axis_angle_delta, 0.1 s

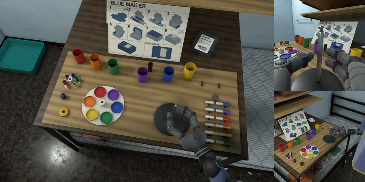R 593 -369 912, 88 47 -6, 47 -88 -1, 29, tips 0 -26 177, 15 25 178, -15 25 178. Base. Camera 268 -207 1797, 44 1 -90, 0 -100 -1

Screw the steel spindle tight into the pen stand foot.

position: 0.0 0.0 0.0; gripper: 3.4; thumb: 0.0 -0.3 0.0; index: 0.0 0.3 0.0; middle: 0.0 0.3 0.0
base: 0.0 0.0 0.0
